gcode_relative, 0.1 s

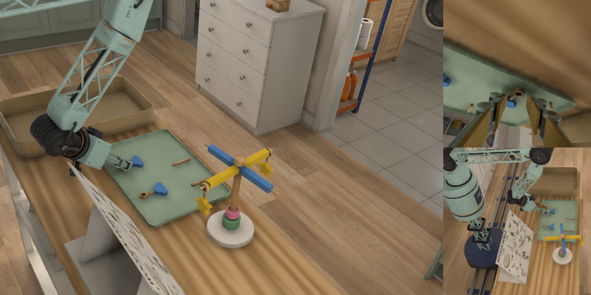R 648 48 34, 64 30 -71, -42 91 0, 42. Camera 195 -1041 946, 51 64 -58, 82 -57 9

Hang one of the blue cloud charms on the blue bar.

G91 G1 X0.2 Y0.0 Z-0.6 A0.1 B-0.1 C0.0 S14.9
